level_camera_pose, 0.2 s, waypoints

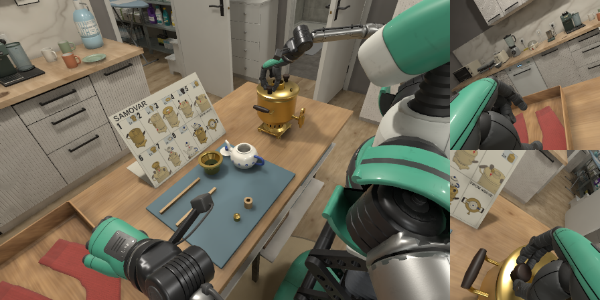R 148 457 893, 0 100 -1, -69 1 72, 19, tips 14 31 124, 24 65 125, 6 66 125, -10 41 57, -21 40 52. L -218 419 241, -34 86 37, 83 46 -31, 32, tips 16 -14 124, 15 -79 126, 6 -44 74, -10 -40 66, -21 -39 60. Base. Camera 699, -4 65 76, 100 6 0
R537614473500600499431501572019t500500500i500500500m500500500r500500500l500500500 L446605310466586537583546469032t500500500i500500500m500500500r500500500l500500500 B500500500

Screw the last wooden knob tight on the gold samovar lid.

R537614473501600499475501597004t503513496i499494498m500493497l500501499 L445605310466586537583546469032r500500499l501500499
